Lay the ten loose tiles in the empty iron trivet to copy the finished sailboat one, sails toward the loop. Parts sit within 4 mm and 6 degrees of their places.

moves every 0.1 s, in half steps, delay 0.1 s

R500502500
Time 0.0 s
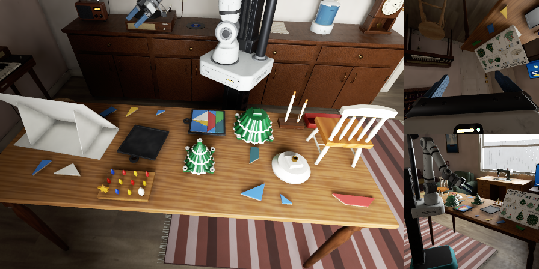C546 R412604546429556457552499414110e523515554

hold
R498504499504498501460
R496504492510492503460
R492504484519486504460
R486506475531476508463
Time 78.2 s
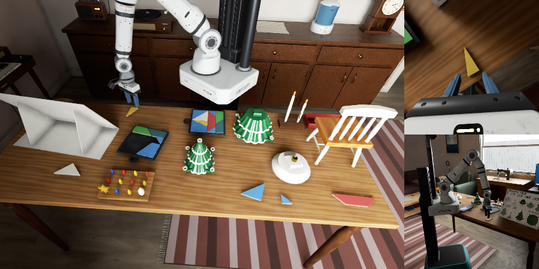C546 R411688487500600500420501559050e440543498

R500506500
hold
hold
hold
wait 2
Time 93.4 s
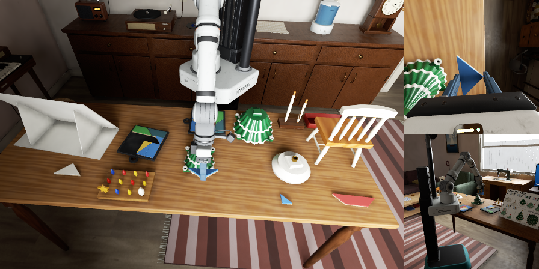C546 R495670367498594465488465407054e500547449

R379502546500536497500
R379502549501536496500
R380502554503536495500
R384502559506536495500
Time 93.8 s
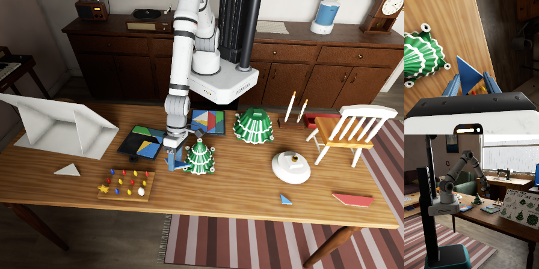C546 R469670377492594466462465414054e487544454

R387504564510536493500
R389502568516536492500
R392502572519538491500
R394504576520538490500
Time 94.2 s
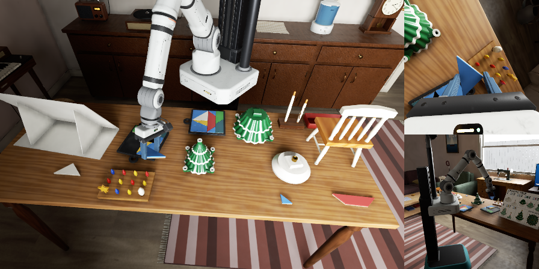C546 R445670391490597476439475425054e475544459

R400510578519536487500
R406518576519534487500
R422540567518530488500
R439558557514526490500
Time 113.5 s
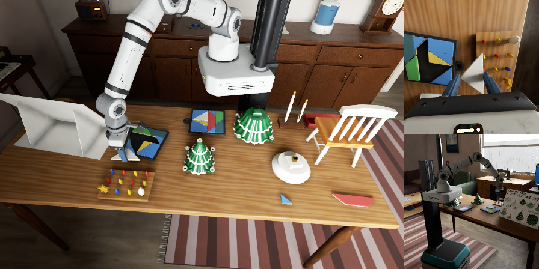C546 R434671388499600500498500400054e477550441

B472500513
B481499511
hold
hold
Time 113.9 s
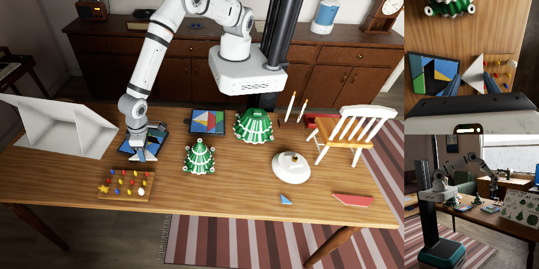C546 R447671388499600500500500400054e487550442

hold
hold
hold
hold
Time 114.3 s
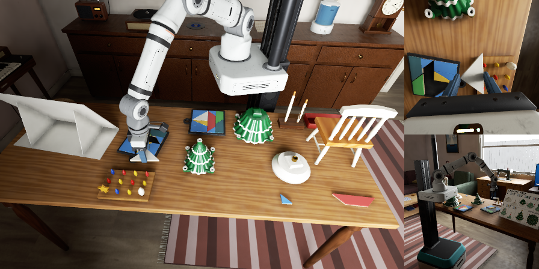C546 R447671388499600500500500400054e487549442

hold
R498502503500502500500 B500500500
R497500508500508500500
R489500522500520500500
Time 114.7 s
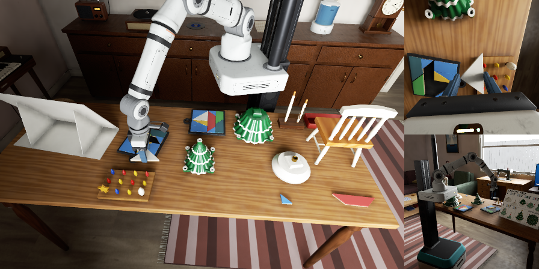C546 R447671388499600500499500400054e487549442

R479502539500534500500
R467502560500552500500
R458502576500568500500
R454506588500578500500
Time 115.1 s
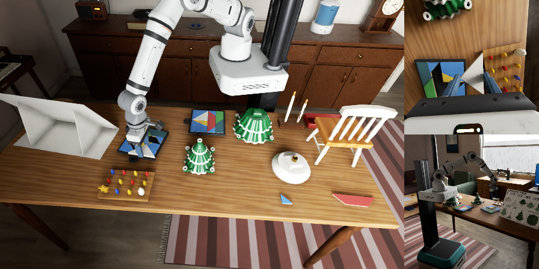C546 R441671398499600500469500405054e482546448

R452514591500580500500
R455534583500574500500
R463556569501562498500
R475568549501544498500
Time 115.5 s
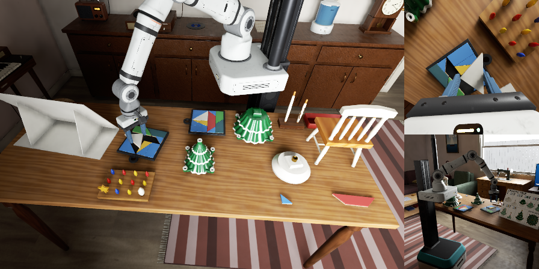C546 R432676416500600500423500436054e474547455

R485566528500526500500
R492546514499512502500
R498526506
hold
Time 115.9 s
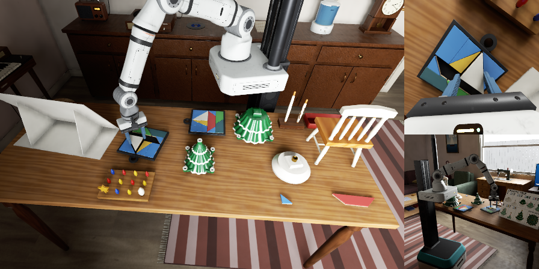C546 R428687422500600500413500451054e469554456

R500504500502500501500
hold
hold
hold
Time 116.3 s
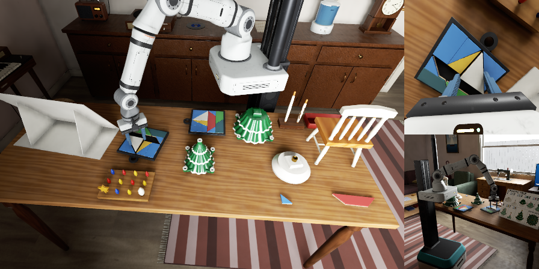C546 R428688422500600500413500451054e469555455

hold
hold
R499500502
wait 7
R501504498
R502504497498502499500
hold
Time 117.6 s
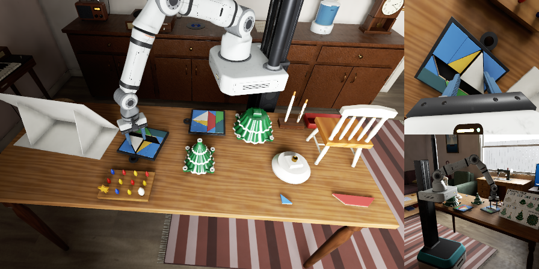C546 R428688422500600500413500451054e469555455

R500504500500500500500
R500508500
R501510498
R500508500
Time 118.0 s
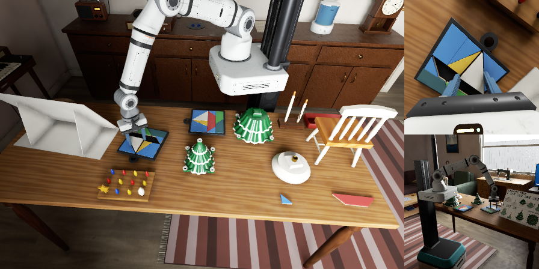C546 R429689421500600500413500451054e469556455

R500506500
hold
hold
R498502499
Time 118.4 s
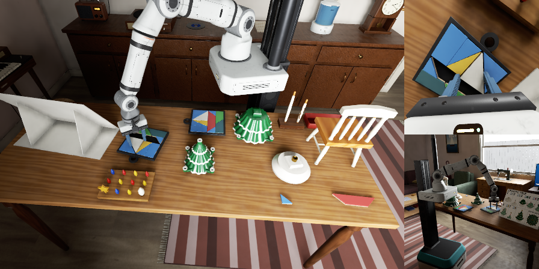C546 R429690421500600500413500451054e469556455

hold
R500504500
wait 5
R500502500500500500510
R500502500500500500506
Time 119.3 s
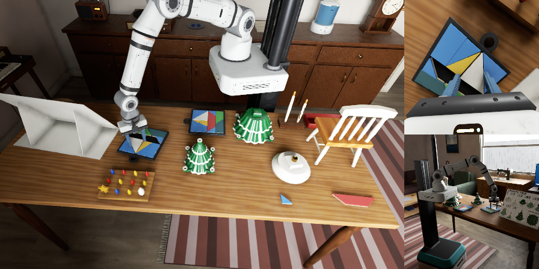C546 R428690421500600500413500451054e469556455

hold
hold
hold
hold
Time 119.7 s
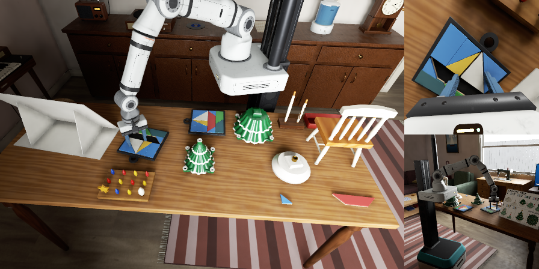C546 R428690421500600500413500451060e469556455

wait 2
R500498500
R500492500
R500478500
R500462500
R500444500
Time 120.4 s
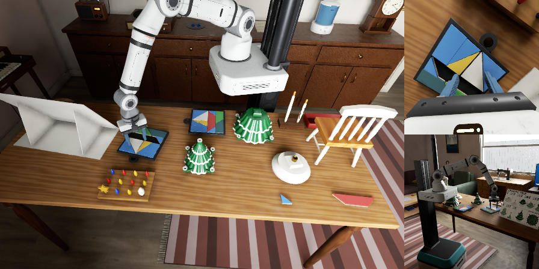C546 R428687421500600500413500451060e470553456

R500432500
R500428500
R500430500
R500440500
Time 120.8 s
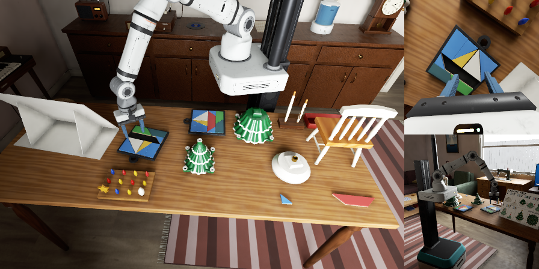C546 R428672421500600500413500451060e474542459

R500454500
R500472500
R500486500
hold
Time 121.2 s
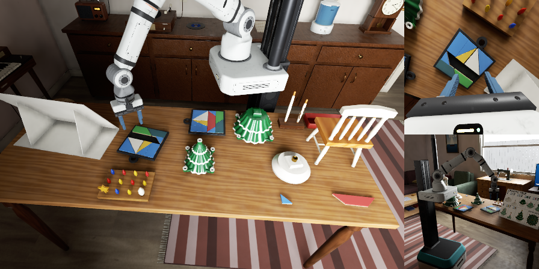C546 R428663421500600500413500451060e477537461

hold
hold
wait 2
B500500504
B500500512
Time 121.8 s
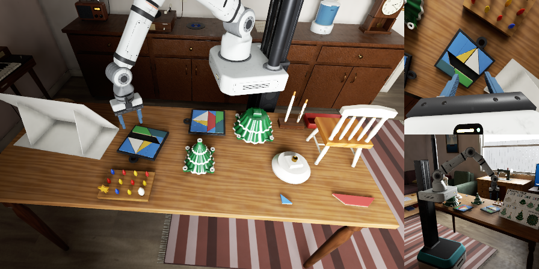C546 R428663421500600500413500451060e477537461

B500500524
R504502498 B500500537
B500501548
R501502498 B501502560
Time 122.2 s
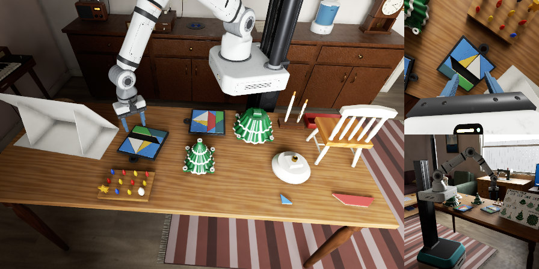C546 R435663414500600500416500446060e481537457

R501502498 B502503571
R501502498 B502504580
B502506588
R501502498 B502507594
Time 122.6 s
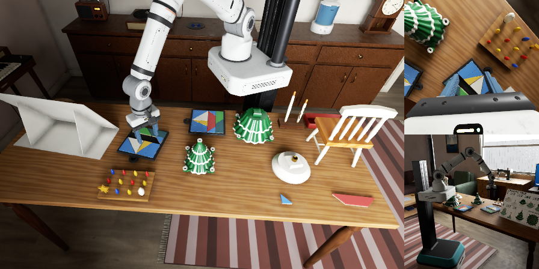C546 R454663396500600500426500432060e491537447

B502510597
B503513600
B503515601
R501502498 B504517603
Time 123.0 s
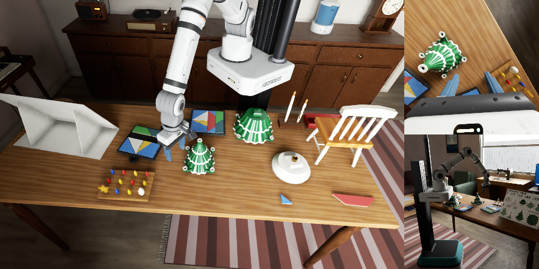C546 R484663378500600500444500417060e509537436

B506520604
B509524596
B506522592
B506524587
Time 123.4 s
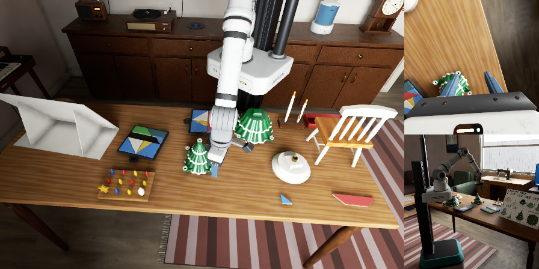C546 R526663365500600500470500405060e533537428

R498496503 B509530572
B505528566
B501525561
B501529556
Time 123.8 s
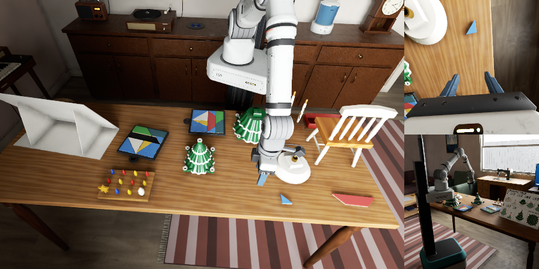C546 R557662362500600500491500400060e551537423

R501506496 B500533547
B499532546
B500533541
R499498502 B500537524
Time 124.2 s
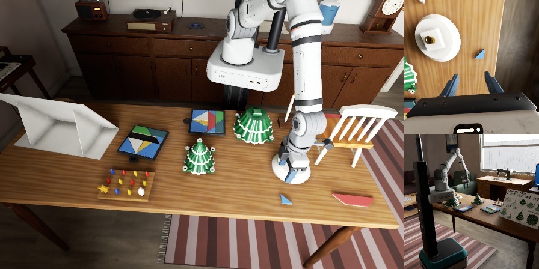C546 R577662363500600499505499400060e563537424

R497508493 B498537513
B498537508
hold
hold
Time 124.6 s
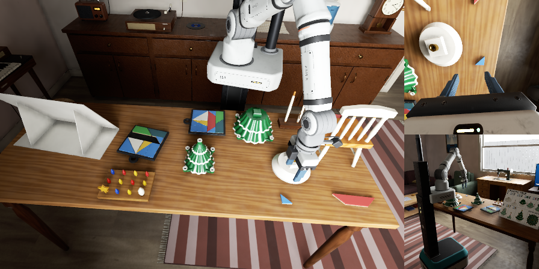C546 R580662362500600500507500400060e564537423

hold
hold
hold
hold
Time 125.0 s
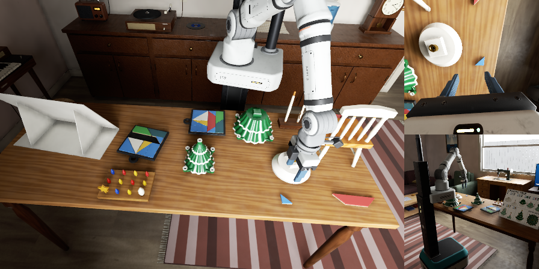C546 R580662362500600500507500400060e564537423

hold
hold
R500502500500502500500 B500500500
R500502497500504500483
R496504492500512500500
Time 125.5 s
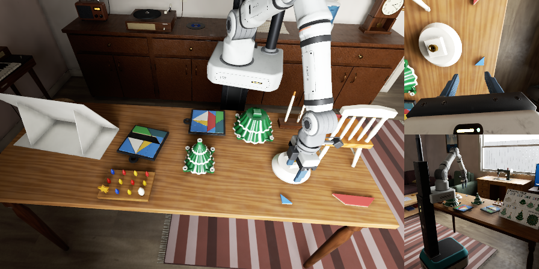C546 R578662361500600500505500400060e563537422

R505500496500520500500
R510498493500532500500
R503504482500544500500
R499510477500556500500
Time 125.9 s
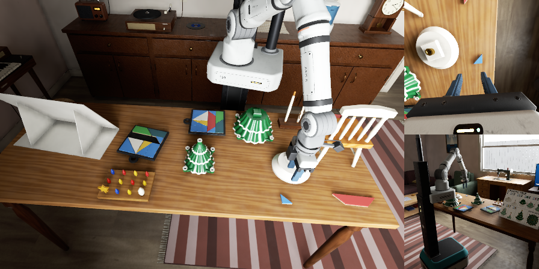C546 R579662360500600500487500401043e564538422

R495516479500564500500
R494536478500564500500
R493558475500560500500
R495578479500550500500
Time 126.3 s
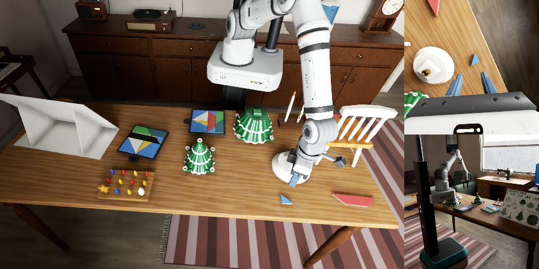C546 R578668355500600500445500417043e563546417

R498586486499540502500
R497580493499526502500
R498564496498516499500
R498540496
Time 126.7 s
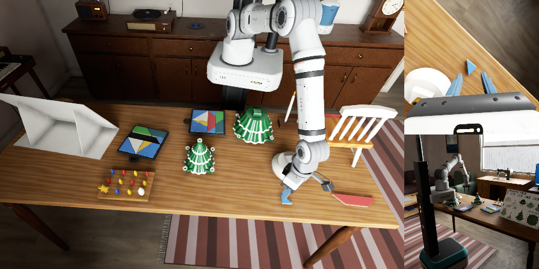C546 R578684352499600500425500434043e564559412

R498522499
hold
hold
hold
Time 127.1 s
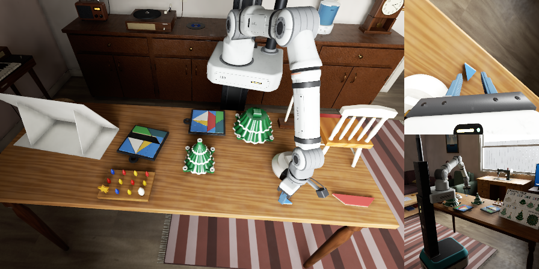C546 R578688352500600500424500435043e564561411

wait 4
R502504501
R503508500500498500500
R503516500500496500500
R504520498500494500500
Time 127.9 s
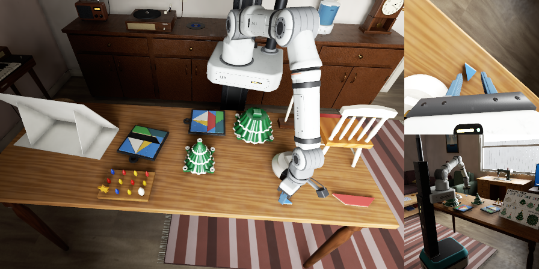C546 R578689352500600500425500434043e564562411

R503524500
R501522498500498500500
R500516500
R500510500
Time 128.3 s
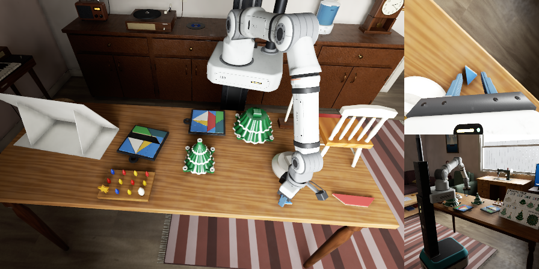C546 R579693352500600500426500432043e565565410

hold
hold
R500502500500500500473
hold
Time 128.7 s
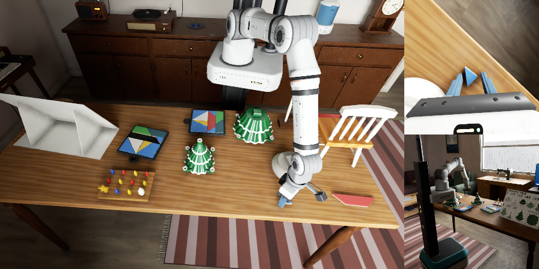C546 R579694352500600500426500432043e565566410

hold
hold
hold
hold
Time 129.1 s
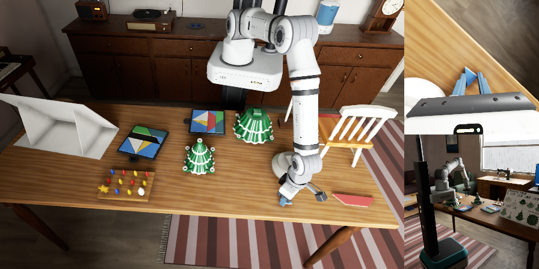C546 R579694352500600500426500432026e565566410

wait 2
R500496500
R500486500
R496464502
R491442506497502500500
R476418513496506499500
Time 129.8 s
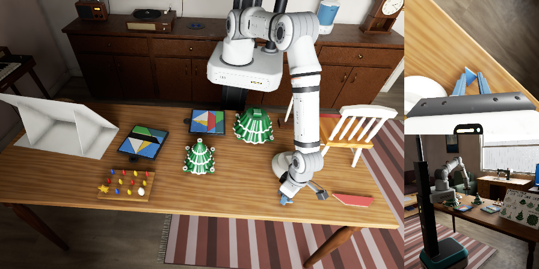C546 R578689352500600499426500433026e564559412

R459402520491510499500
R435394529488516496500
R415394543485522497500
R399394551485528497500
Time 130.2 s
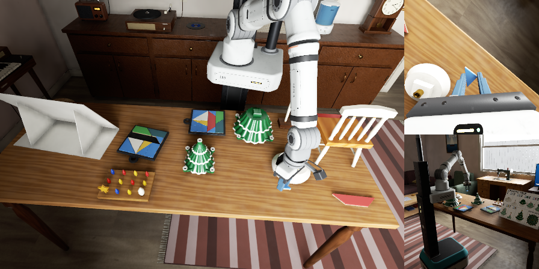C546 R567667357502600491420496440026e555535422

R390394554487530498500
R386400556487532498500
R385410558487534498500
R385434558488536499500
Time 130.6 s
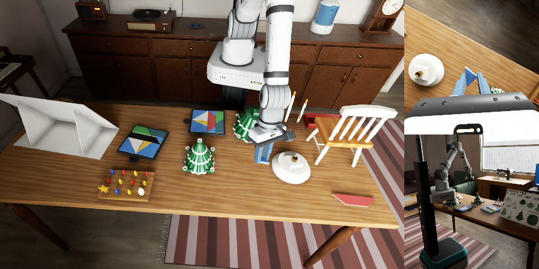C546 R544645369501598480409492460026e542514440

R385458558491538499500
R385480558496538499500
R382494558498538499500
R382502561500540500500
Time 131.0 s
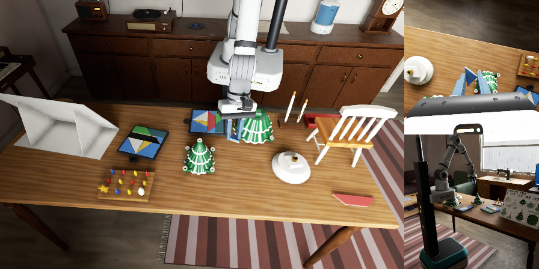C546 R520637381496597474401492487026e531507452

R382504561501542498500
R382504561501542498500
R382504561501542498500
R382504561498542499500
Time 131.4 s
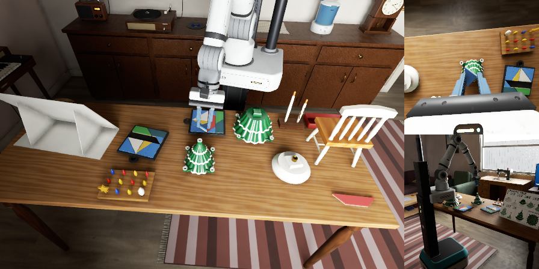C546 R495637395490597476402494517026e521505458

R382504561498542499500
R381506563501542498500
R381512563505542496500
R383532564507542493500
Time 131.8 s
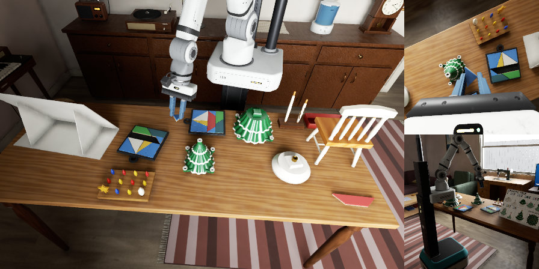C546 R471637408485597480411496546026e510506463

R384554562509540491500
R386582563510538490500
R386604563510538490500
R389620563509538487500
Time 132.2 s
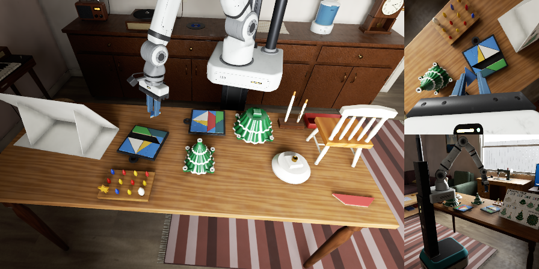C546 R447650422488599490428499569026e489518461

R394624559509534487500
R410622554509528487500
R428616542508522489500
R450598528506516492500
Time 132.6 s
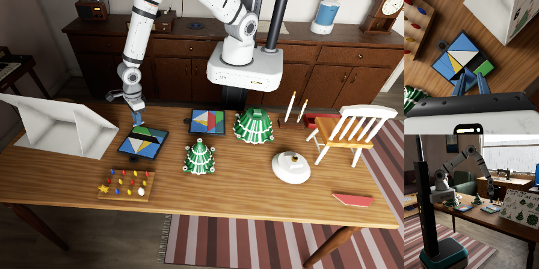C546 R426674434497600498446500584026e468541460

R468574517505510496500
R486546510
R496524502
hold
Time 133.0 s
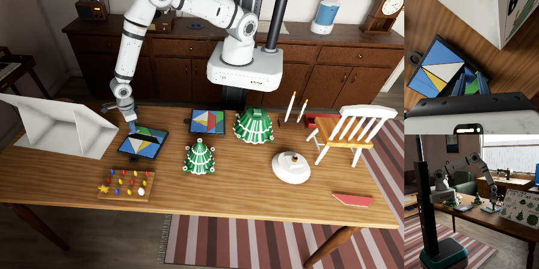C546 R421687437500600501451499587026e462551460

R500504500
hold
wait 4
R498502499
R498504499
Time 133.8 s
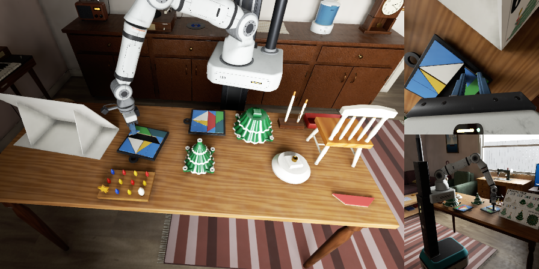C546 R420688437500600501451499587026e462551460

R498504499
R498504499
R498506499
R500508500
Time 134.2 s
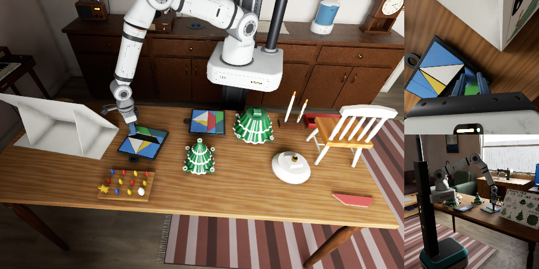C546 R420688437500600501451499587026e462552459

R500508500
R500510500
hold
R499506502
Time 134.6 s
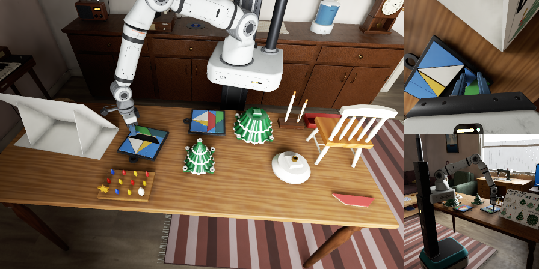C546 R420690437500600501451499587026e462553459

R498502503
R499502504
hold
R500504500
